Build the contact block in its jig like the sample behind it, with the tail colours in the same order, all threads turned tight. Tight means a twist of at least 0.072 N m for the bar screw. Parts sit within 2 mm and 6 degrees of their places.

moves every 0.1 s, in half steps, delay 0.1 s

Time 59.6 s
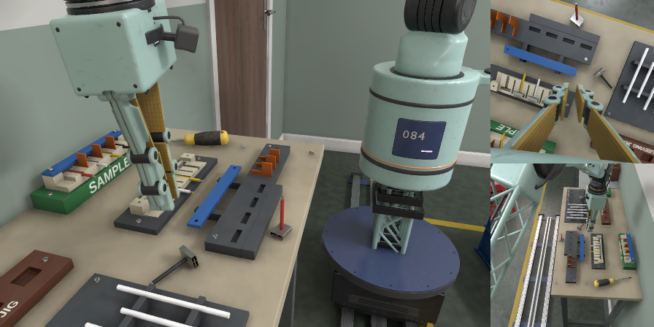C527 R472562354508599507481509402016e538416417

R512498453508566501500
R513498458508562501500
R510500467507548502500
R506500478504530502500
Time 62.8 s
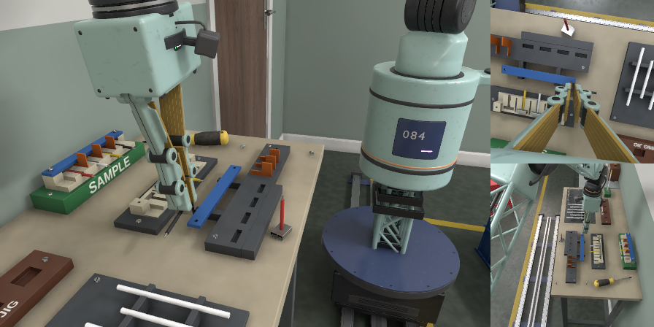C527 R477563358508600506480507402007e541413418

R486494578494426499500
R486494578494426499500
R484496578496426501500
R485494576496426501500
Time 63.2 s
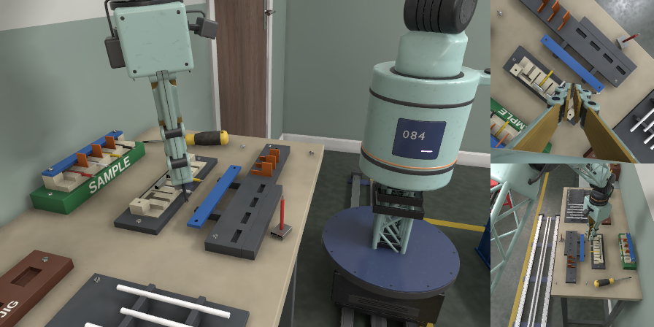C527 R474562374506600503533501406007e540405429

R486494578497426502500
R486494578497426502500
R487496575497428502500
R488498570498434501500
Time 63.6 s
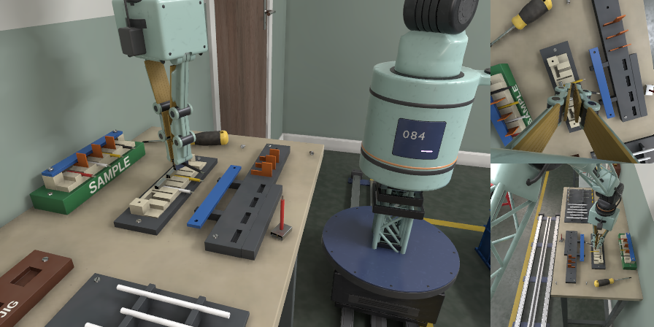C527 R471561391502600501578499437007e540398439

R489506558500444503500
R491516542500458503500
R497524522501480502500
R499522506
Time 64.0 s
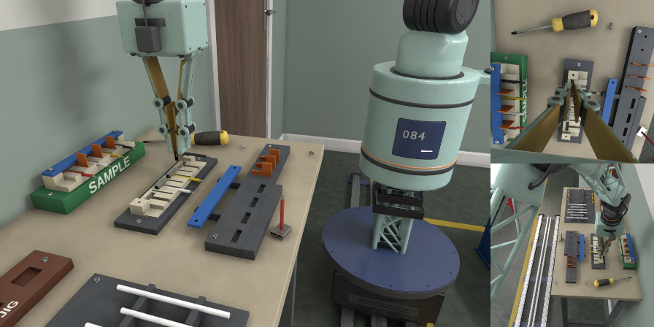C527 R469563402501600499595499469007e539395447

R500514500503500500500
hold
hold
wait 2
R500502500
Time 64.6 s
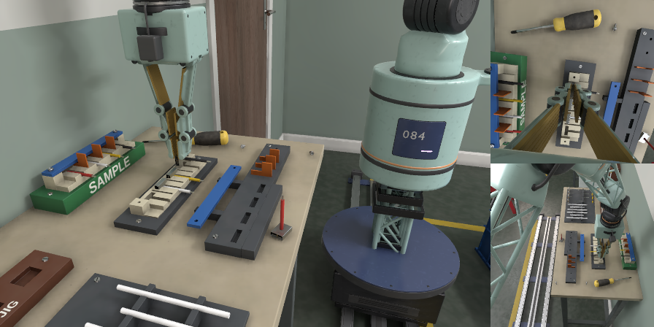C527 R469566402500600501595500469007e538396446

R500504500
R500506500
R502508499
R500510500
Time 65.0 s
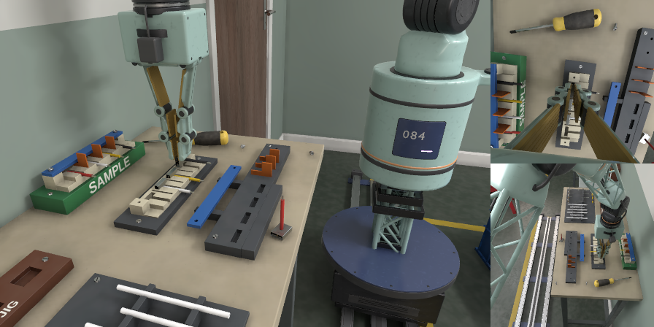C527 R469567402501600501595500469007e538397446

R500510500
R500510500
R500508500
R500508500
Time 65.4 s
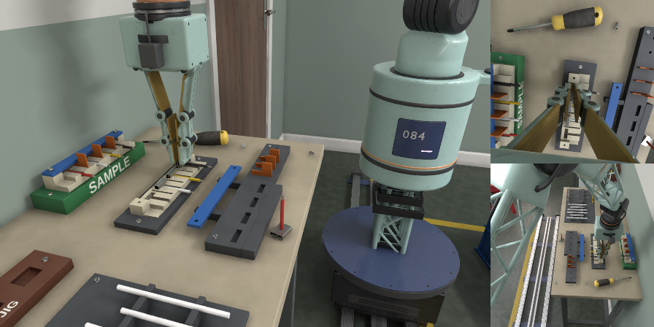C527 R469569402501600501595500469007e537398445

R500508500
R500510500
hold
hold
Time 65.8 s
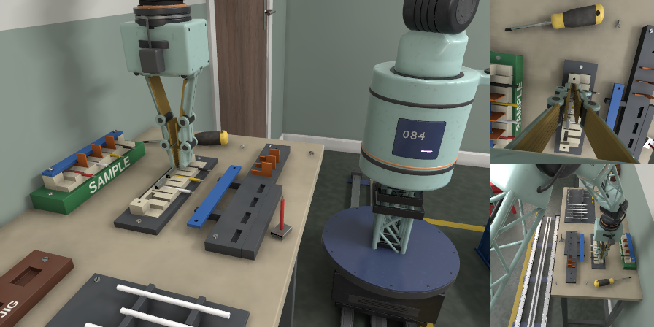C527 R469570402501600501595500469007e536399445

R500502500500500500510
R500502500500500500509
hold
hold
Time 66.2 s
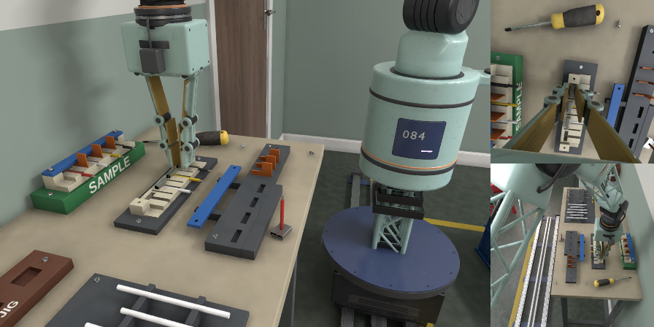C527 R469570402500600500595500469016e536399445

R500500500
R500488500
R502470499500498500500
R512460486495488494500
R527464469489474486500
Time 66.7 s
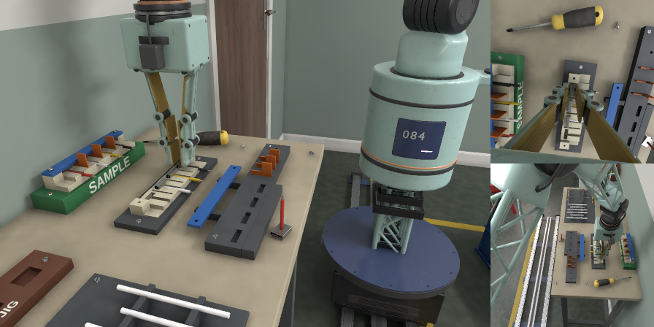C527 R469568402500600500595500470016e537397446

R539476455481462479500
R547482446475454477500
R548488441471452475500
R551490438466450475500
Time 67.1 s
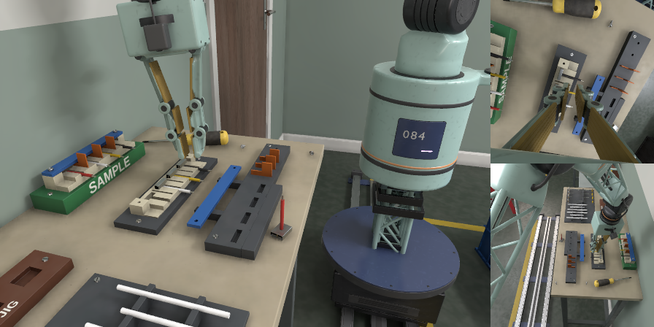C527 R477561394513599491599487495016e538396447

R554488436462448476500
R559486435457448477500
R559488432451448479500
R561488431447450480500
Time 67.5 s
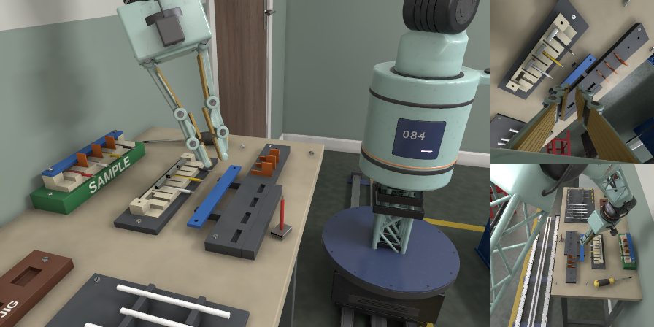C527 R488559380533591477590476536016e533401445

R561488431445452481500
R558490434445456484500
R550492440449464486500
R539494458460476490500
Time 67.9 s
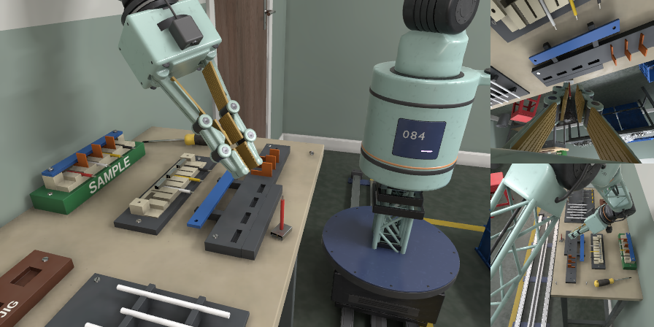C527 R501556366553576463569487572016e527409442

R525496473472486493500
R512498489
hold
R500500500498500497500
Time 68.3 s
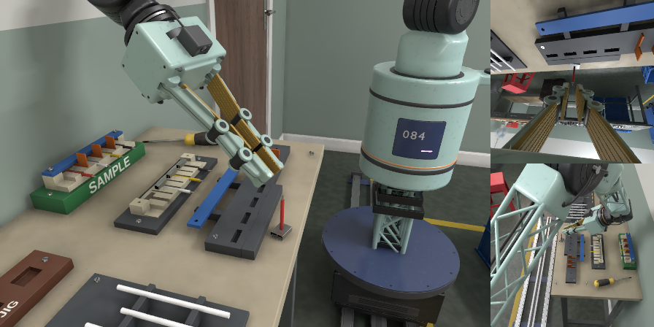C527 R506555360561566457558499581016e524414439

hold
hold
hold
hold
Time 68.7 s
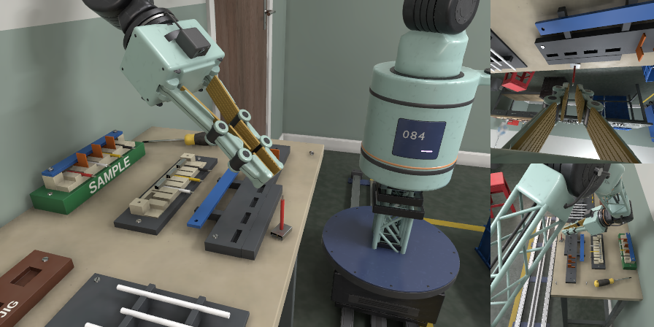C527 R506555360562565456558499581016e523415439

hold
R500502500
hold
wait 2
R501512502500500500503
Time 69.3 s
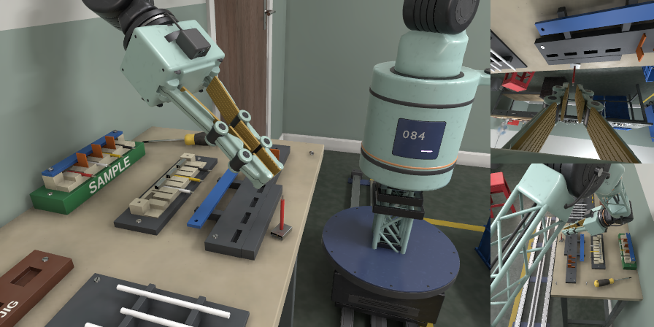C527 R506555360562565456558499581016e523415439

R501526502500502500503
R506540498500502500503
R511542494
R518538487
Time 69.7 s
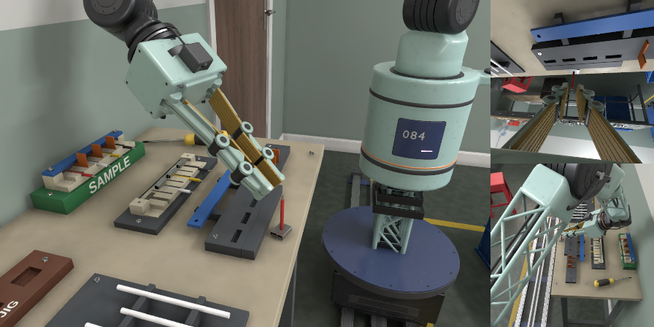C527 R507561360562564455559499581019e521417438

R519528485
R514516489
hold
hold
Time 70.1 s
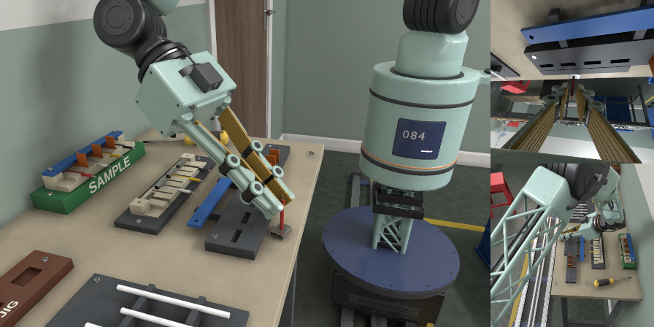C527 R510567357562564455559499581019e521421435

hold
hold
R500500500500502500481
hold
hold
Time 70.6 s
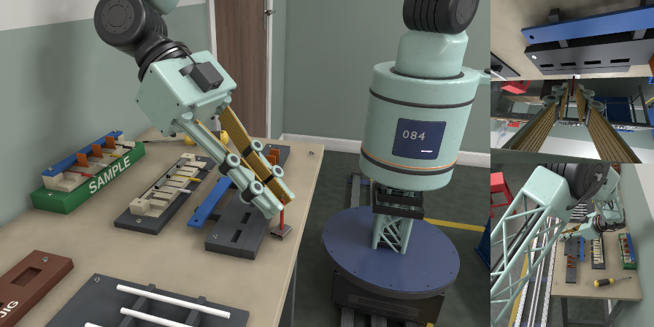C527 R510566357562565455559499581019e521420435

hold
hold
hold
R500492500
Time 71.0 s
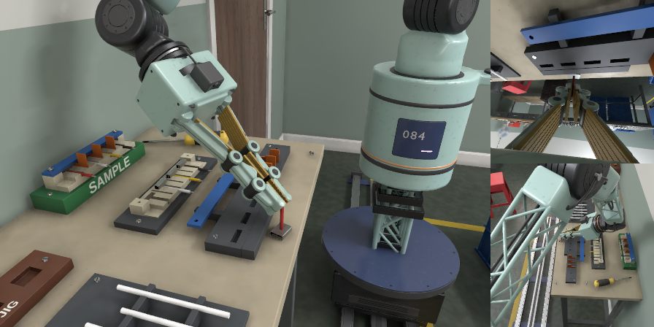C527 R510566357562565455560499580004e521420435

R500478500
R501466502
R500462500
R497466502502498509500
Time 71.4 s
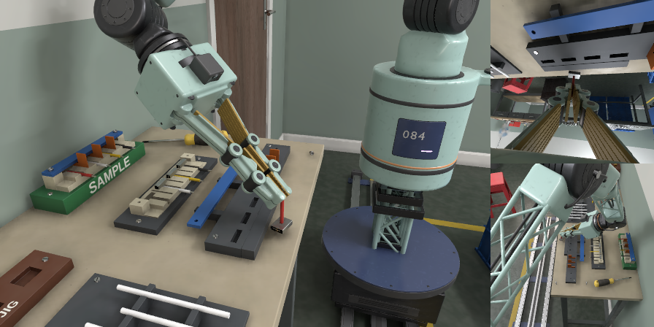C527 R510563357561565455560500580004e522417436

R489472506505494526500
R482482513512492546500
R476494515517490562500
R473504518522488571500
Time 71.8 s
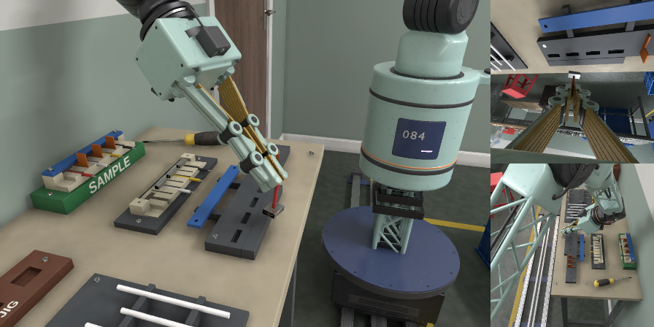C527 R508557359551575458557507582004e531407439

R472506519524486575500
R475504517525486569500
R478502511522490556500
R483504508519492545500
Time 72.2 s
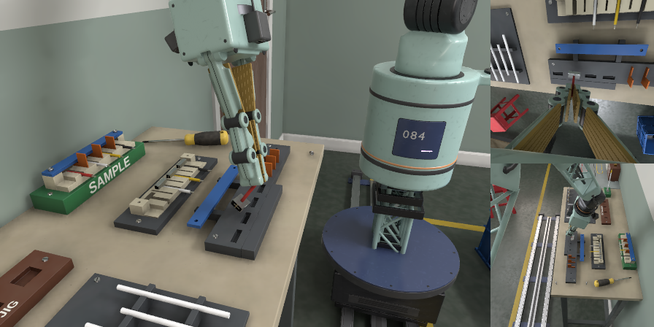C527 R503558363514595473542519589004e552391438

R486506508516492538500
R489504506514492532500
R489504506513494528500
R491506504512494526500
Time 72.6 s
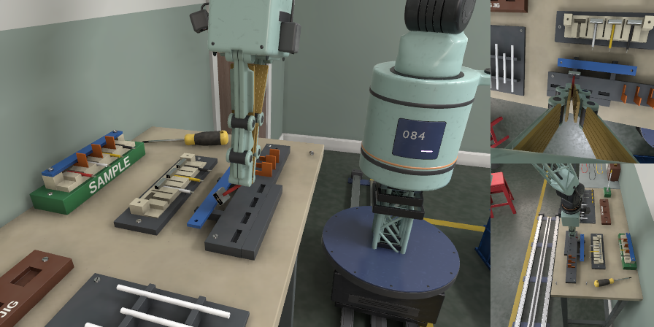C527 R500559365489598483531519593004e562386434

R491506504512496526500
R491504504513496523500
R491504504513496523500
R491506504513494523500
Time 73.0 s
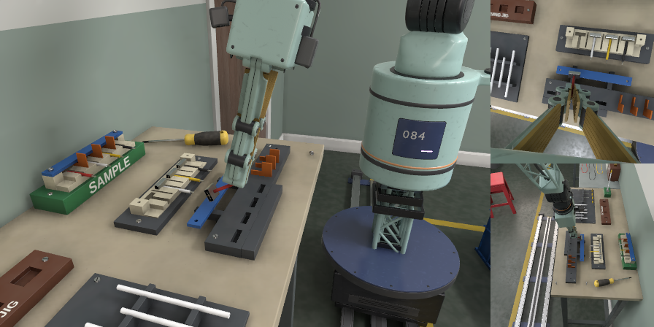C527 R498560366473596490525517595004e567386430

R491506504513494523500
R491506504514496525500
R489508506516496528500
R486508505519494531500
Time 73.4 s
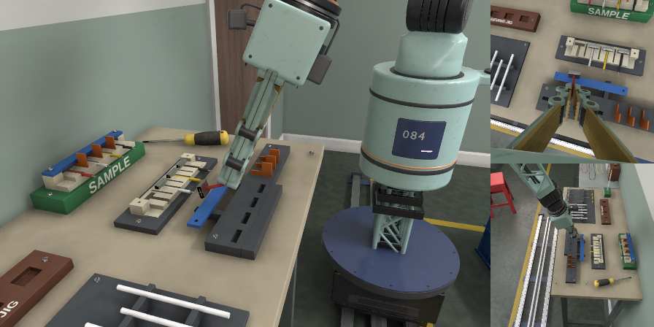C527 R496561367459591497519512598004e571388424

R485508506520494533500
R488508507517496529500
R490506503514496525500
R494504502509498516500
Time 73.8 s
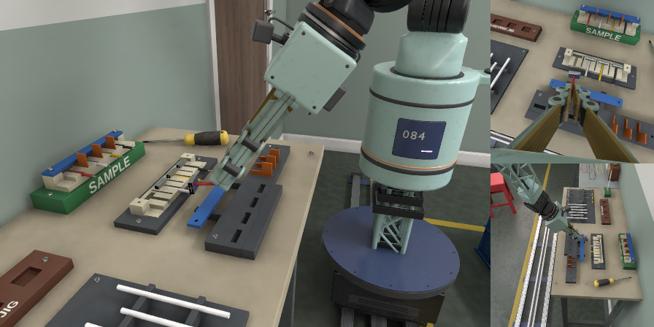C527 R493563368441581505513503599004e575393415

hold
hold
hold
R496496498493510500500
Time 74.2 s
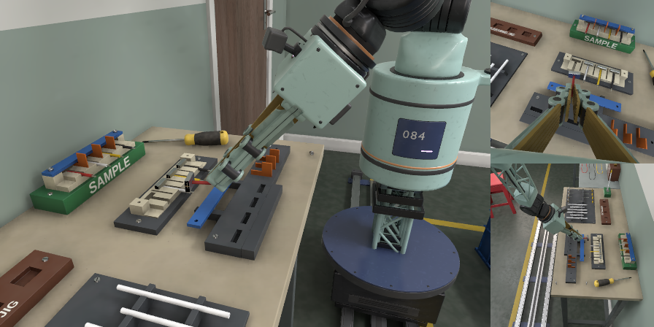C527 R492563369436576508512500599004e576395411

R494492495484524499500
R492488489477542500500
R489486486472556499500
R488486484468564501500
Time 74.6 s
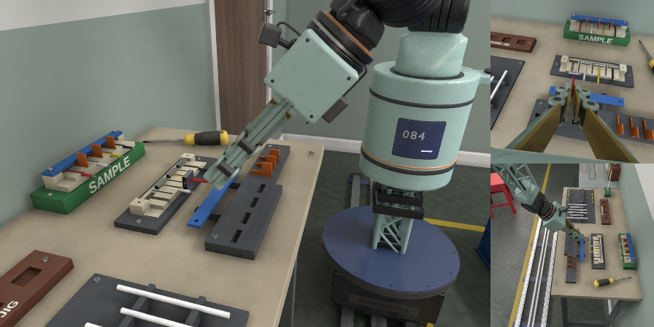C527 R491562368438577511529510595004e575395411

R486488485465568504500
R488490484466568508500
R488494484469568509500
R488496484471568512500
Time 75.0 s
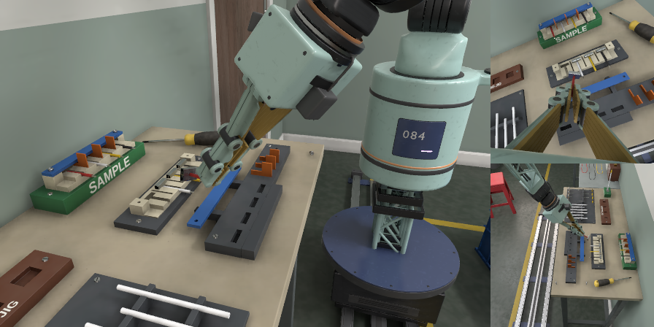C527 R489559364444580521569531565004e574398409

R486498485472568513500
R486500485472570516500
R485500484473570518500
R487500482475568519500
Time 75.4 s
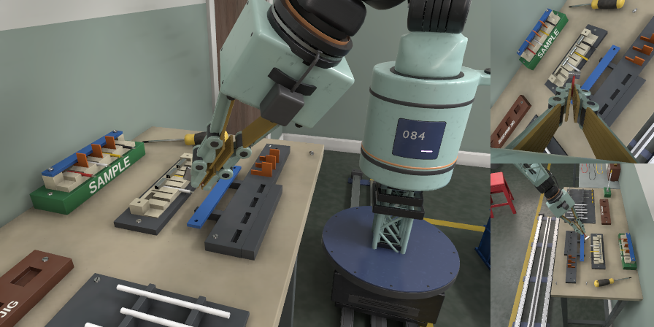C527 R486558361451581531587547515004e570404404

R488500484476568521500
R488500484478568524500
R486502485481568525500
R486502485482568526500
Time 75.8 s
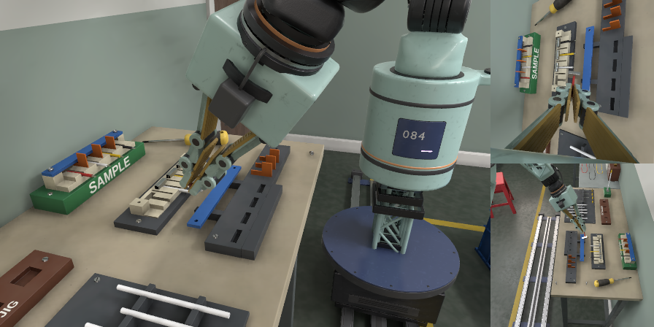C527 R483558358457581540573557463004e566412399

R485502484482568529500
R488502484484566532500
R486502485485566534500
R486502485487566535500
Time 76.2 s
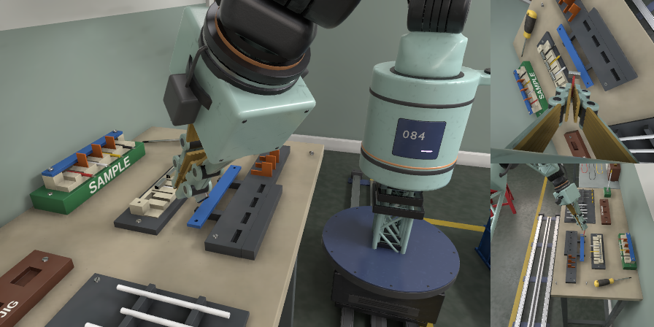C527 R481558354464579550533560427004e562422393

R486502485488566537500
R486502485489566538500
R485504486490564540500
R485504486493562543500
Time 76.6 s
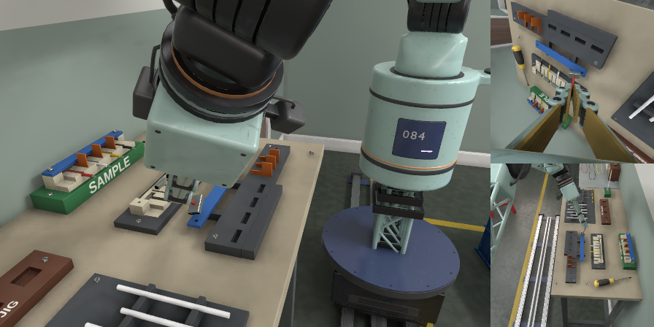C527 R478558351471576558478554419004e557434387

R486506485495562544500
R486508485497562545500
R485512486498560547500
R485512486499558548500
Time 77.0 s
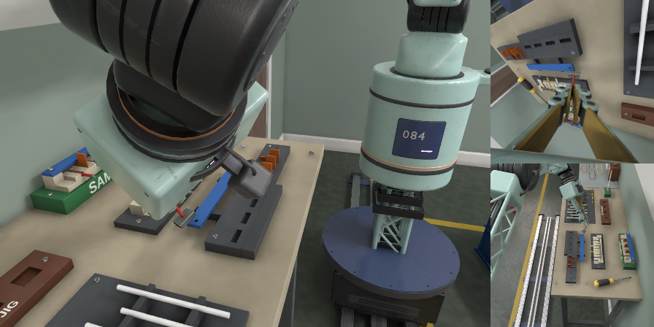C527 R475559348478571566430535438004e552449382

R486516488501554547500
R490520490502544539500
R492522493502530529500
R496520498502514516500
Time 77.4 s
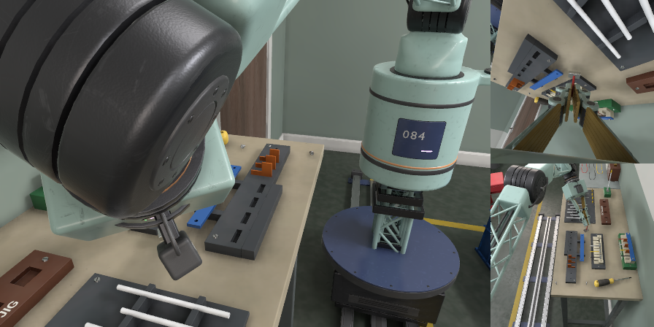C527 R473562345484566573404508472004e548468377

R497516500
R500514500
R500510500
R500506500
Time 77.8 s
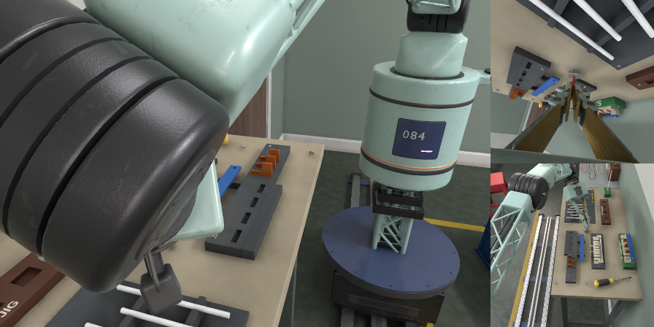C527 R472566344484564575402501478004e547474375

hold
hold
R500502500500500500512
hold
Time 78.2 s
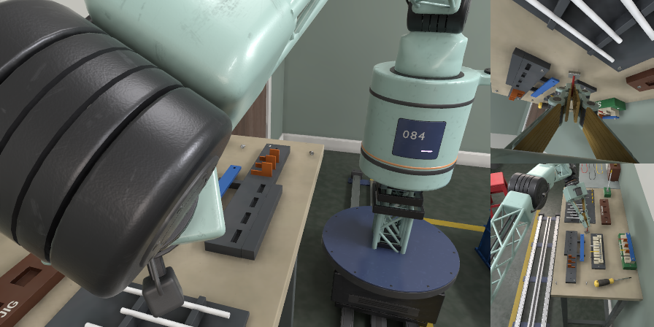C527 R472566344484564575402501478004e547474375

hold
hold
hold
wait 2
R500500500
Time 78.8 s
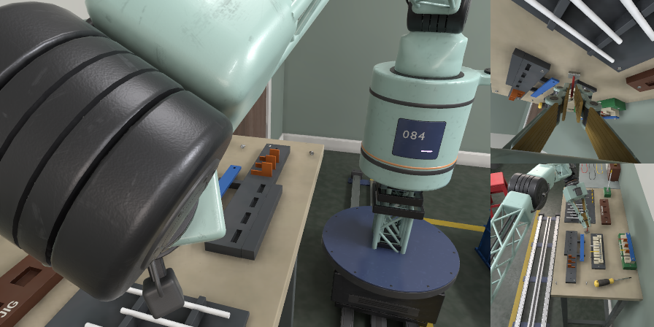C527 R472567344484564575402501478017e547474375

hold
hold
R503492490
R505476474
R507468467496492491500
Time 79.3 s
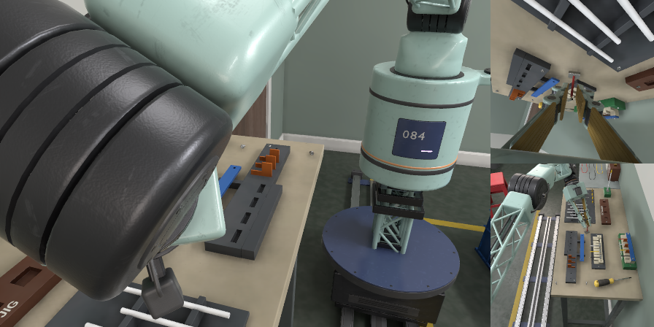C527 R473565343484565575402501478018e547475375

R504474479489480476500
R500478497482468463500
R498486507477460457500
R497488510473456455500
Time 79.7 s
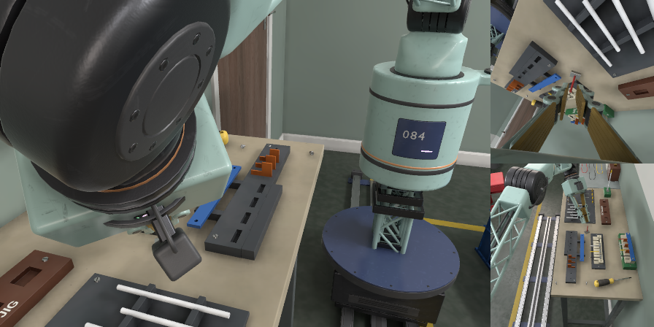C527 R473560340485573567409517461018e548467376

R497490510471452455500
R497488512470450457500
R498490514468448461500
R497492512468446464500
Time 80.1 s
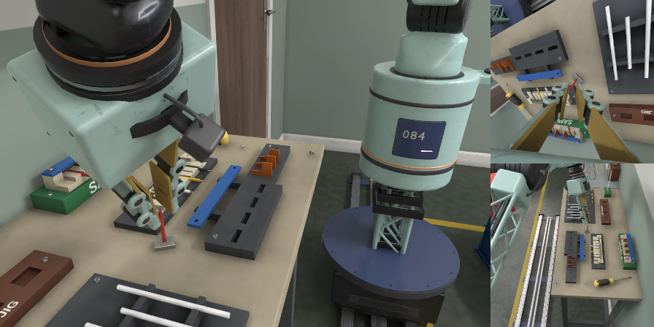C527 R473559342489587548437531429018e547444388

R495490514467444467500
R495492514468444471500
R496492515467444477500
R495492514467444480500
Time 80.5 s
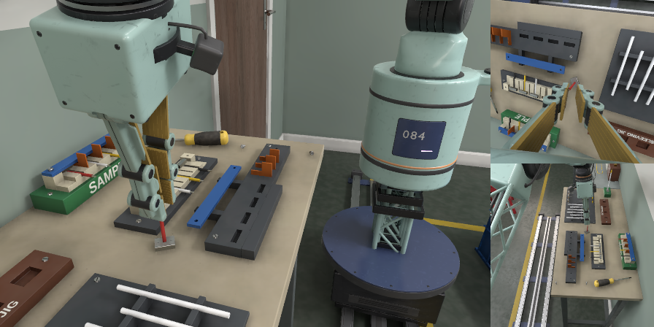C527 R472558345495597525479523405018e545425402

R495492514469446483500
R495496514469448486500
R497496512470450490500
R497494512470450493500
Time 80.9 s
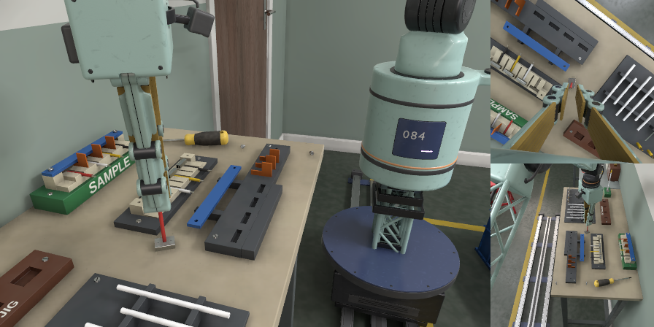C527 R471557348500600502520502402018e544413416

R498496511472452496500
R497498512472454499500
R498498511473454501500
R496498511473456501500
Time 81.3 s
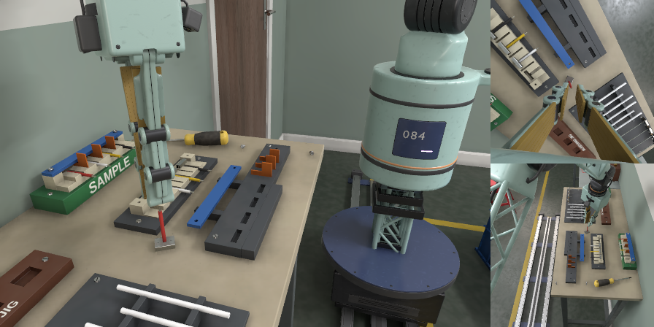C527 R471556350504598483552484416018e541406427

R497498510472458503500
R496500511472460506500
R500498510473460508500
R497500510474462509500
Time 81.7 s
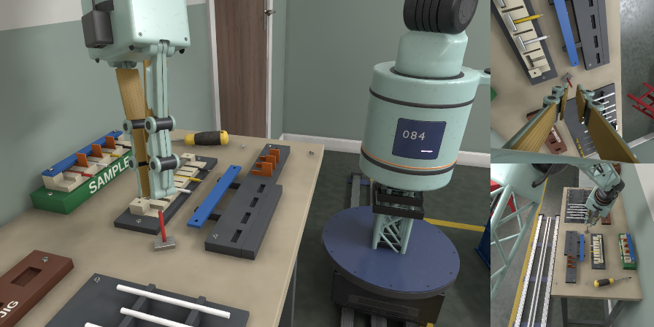C527 R470555352507594466575473440018e538403435

R499500508474464509500
R497498510473464511500
R497500510472464513500
R497500510471464515500
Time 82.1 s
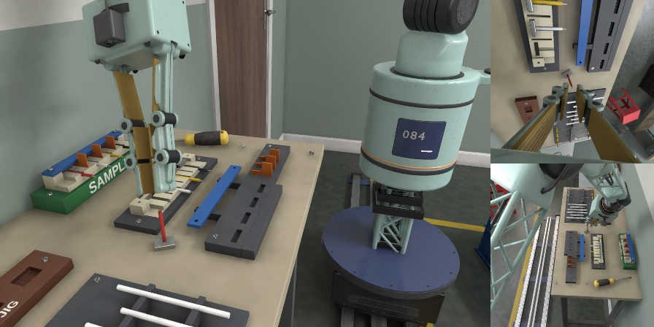C527 R470555354511587452590471468018e534402441

R499500508472464516500
R497500510471466517500
R499500508470466520500
R497502510469468521500
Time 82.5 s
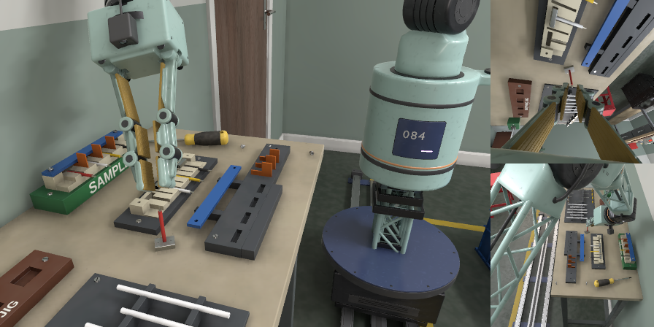C527 R470555356514578438598480497018e529403447

R499502508470468523500
R499502508475474519500
R499500506481482515500
R500500503489490508500
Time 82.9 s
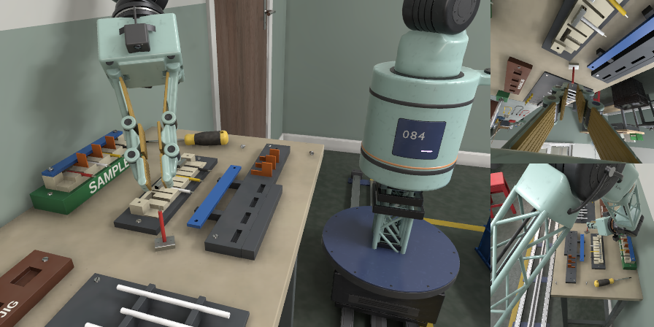C527 R469555358517567428598497520018e523407452

hold
hold
R500500500499500498500
hold
